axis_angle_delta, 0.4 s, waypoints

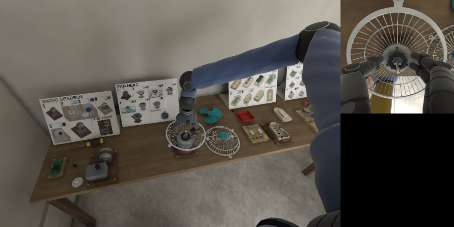R 700 -246 136, 3 -2 -100, -8 -100 2, 66, tips 0 -45 177, 15 43 178, -15 44 178. Base. Camera 137 -26 893, 69 -16 -71, -23 -97 0

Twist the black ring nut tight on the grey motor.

position: -0.8 0.3 -0.6; rotation: 0.04 0.00 1.00 22.8; gripper: 6.6; thumb: 0.0 -0.1 0.0; index: 0.0 0.0 0.0; middle: 0.0 0.1 0.0
base: 0.0 0.0 0.0
